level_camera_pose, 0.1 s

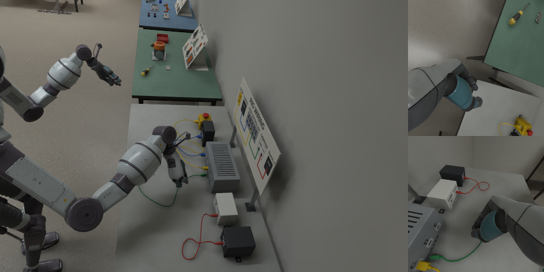R 47 1005 829, 41 89 21, 4 22 -98, 0, tips 21 47 154, 25 64 155, 9 54 92. L -417 919 1492, 89 37 -26, 23 -86 -45, 10, tips 22 -36 153, 23 -80 155, 9 -54 93. Base. Camera 1885, 9 65 75, 99 -14 0
R512751457541589521504522402000t500500500i500500500m500500500 L396730623589537474523414455010t500500500i500500500m500500500 B500500500

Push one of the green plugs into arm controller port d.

R511758457541590512510509401000t500503499i500502500 L396730623589537474523414455011
